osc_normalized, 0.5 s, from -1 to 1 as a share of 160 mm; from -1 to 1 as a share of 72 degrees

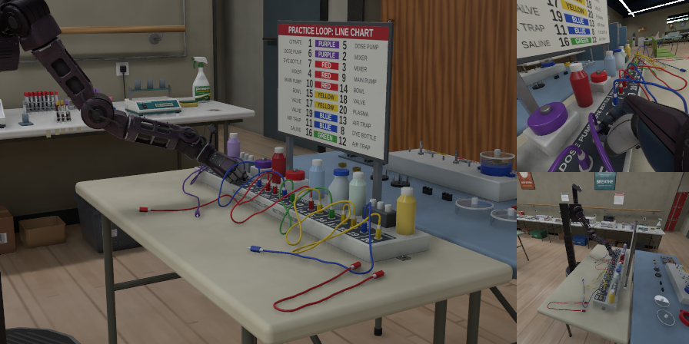R 468 -573 52, 68 -28 -68, -40 -92 -2, 0, tips 13 30 104, 14 48 105, 5 37 53, -9 36 47, -18 35 43. Base. Camera -1234 -1617 526, 84 49 -22, 50 -86 0

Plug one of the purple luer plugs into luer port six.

[0.004, 0.003, 0.040, 0.000, 0.000, 0.000, 0.91, -0.014, -0.190, 0.087, -0.034, 0.179, 0.089, 0.000, 0.000, 0.000, 0.000, 0.000, 0.000, 0.000, 0.000, 0.000, 0.000, 0.000, 0.000]
